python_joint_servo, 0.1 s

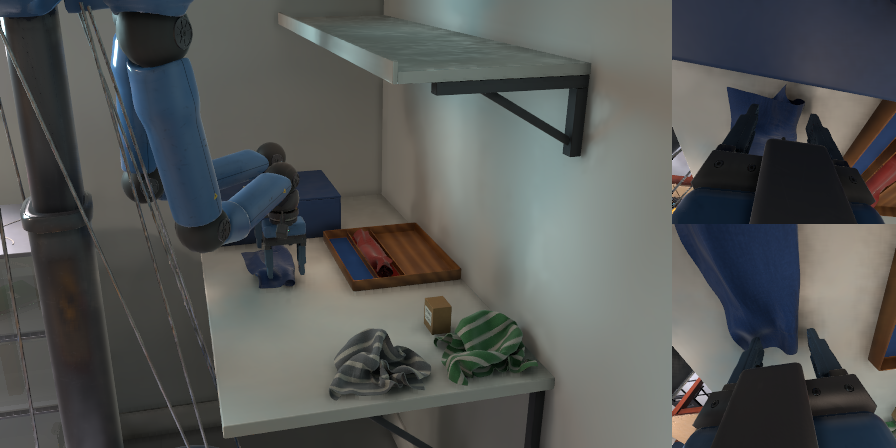R joints -50 8 89 0 -97 -36, 344 95 34, 1 0 -100, 100 -8 1, 64. L joints 14 -11 109 0 -99 72, 359 283 34, 0 0 -100, 100 -8 0, 69. Torso joints 746. Base. Camera 14 -1373 709, 28 89 -35, 95 -30 -1
right.servo_j([-0.870, 0.138, 1.553, -0.005, -1.688, -0.624])
right.gripper.move(0.064)
left.servo_j([0.237, -0.191, 1.911, 0.001, -1.720, 1.253])
left.gripper.move(0.069)
torso.move(0.746)
base.move(0.000, 0.000, 0.000)

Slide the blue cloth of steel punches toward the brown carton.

right.servo_j([-0.869, 0.136, 1.517, -0.006, -1.649, -0.624])
right.gripper.move(0.062)
left.servo_j([0.237, -0.193, 1.874, 0.001, -1.681, 1.253])
